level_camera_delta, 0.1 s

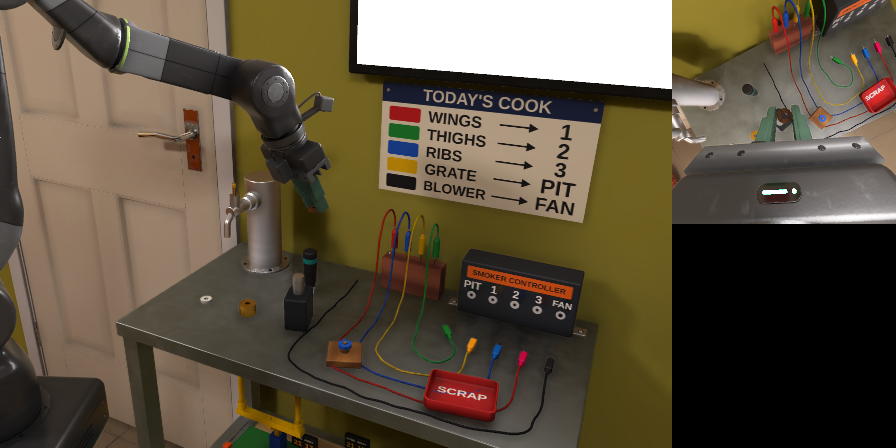R -31 359 962, 34 90 27, 67 -2 -75, 21. Camera 596, 1 38 92, 100 -1 0

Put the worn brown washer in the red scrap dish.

R537519466500510499496
